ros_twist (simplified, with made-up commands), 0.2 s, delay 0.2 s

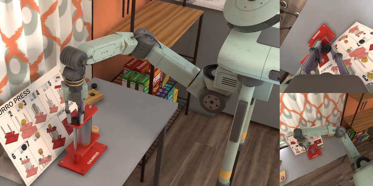R 650 371 230, 1 0 -100, 73 68 0, 27. Base. Camera -11 1414 1147, 31 -78 -55, -91 -41 7

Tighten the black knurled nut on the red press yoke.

twist: {linear: {x: 0.000, y: 0.000, z: 0.000}, angular: {x: 0.00, y: 0.00, z: 0.00}}
gripper: {position: 0.017}
cmd_vel: {linear: {x: 0.000, y: 0.000}, angular: {z: 0.00}}
